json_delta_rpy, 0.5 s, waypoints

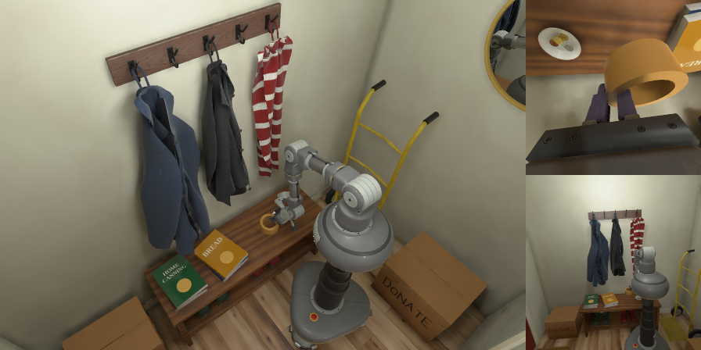R 362 -237 214, 49 -29 -82, 51 86 0, 17. Camera 305 847 1839, 7 -65 -76, -99 -14 2

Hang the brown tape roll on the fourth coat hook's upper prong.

{"arm": {"position": {"x": 1.4, "y": -1.1, "z": 75.7}, "rotation": {"roll": 0.1, "pitch": -0.1, "yaw": 0.0}, "grip": 0.00}}
